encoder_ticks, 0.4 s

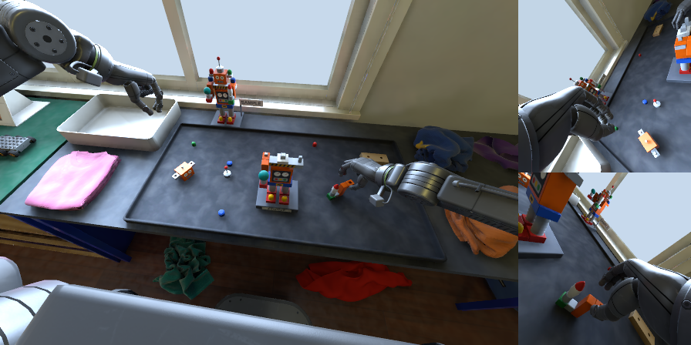R joints 80 70 -101 120 42 -31 45, 500 -205 83, 19 11 -97, 84 50 22, 34, tips 13 16 105, 20 62 106, 5 63 105, -9 33 56, -18 33 50. L joints 118 77 -102 108 99 -65 2, 495 321 281, 0 0 -100, -87 49 0, 6, tips 13 -30 105, 20 -48 106, 5 -49 105, -8 -34 56, -18 -33 50. Torso joints 612. Base. Camera 127 11 555, 61 9 -79, 14 -99 0
2954,2845,896,3418,2522,1701,2558,34,13,16,105,20,62,106,5,63,105,-9,33,56,-18,33,50,3387,2927,887,3281,3174,1308,2072,6,13,-30,105,20,-48,106,5,-49,105,-8,-34,56,-18,-33,50,612,0,0,2048

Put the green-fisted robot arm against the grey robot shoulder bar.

2958,2843,890,3413,2536,1700,2546,23,13,25,103,20,56,104,5,58,104,-9,34,53,-18,33,49,3387,2927,887,3281,3174,1308,2072,5,13,-30,105,20,-48,106,5,-48,105,-8,-34,56,-18,-33,51,612,0,0,2048
